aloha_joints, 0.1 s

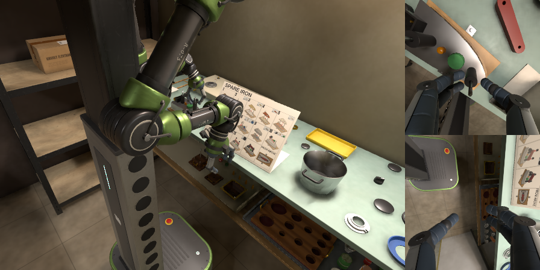R joints -3 -48 130 0 -104 1, 161 -217 164, 31 1 -95, 95 4 31, 49, tips 0 -34 146, 12 32 147, -12 32 147. L joints 18 -1 90 39 -78 102, 472 275 112, 0 0 -100, 56 -83 0, 29, tips 0 23 145, 12 -22 147, -12 -22 147. Torso joints 839. Base. Camera -364 -641 775, 57 58 -59, 73 -68 4
[0.309, -0.025, 1.563, 0.682, -1.363, 1.774, 0.23, 0.000, 0.023, 0.145, 0.012, -0.022, 0.147, -0.012, -0.022, 0.147, -0.052, -0.842, 2.275, 0.003, -1.818, 0.013, 0.39, 0.000, -0.034, 0.146, 0.012, 0.032, 0.147, -0.012, 0.032, 0.147, 0.839, 0.000, 0.000, 0.000]

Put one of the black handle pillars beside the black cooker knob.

[0.310, -0.024, 1.535, 0.686, -1.340, 1.754, 0.17, 0.000, 0.018, 0.145, 0.012, -0.017, 0.147, -0.012, -0.017, 0.147, -0.052, -0.842, 2.275, 0.003, -1.818, 0.013, 0.39, 0.000, -0.034, 0.146, 0.012, 0.033, 0.147, -0.012, 0.033, 0.147, 0.839, 0.000, 0.000, 0.000]
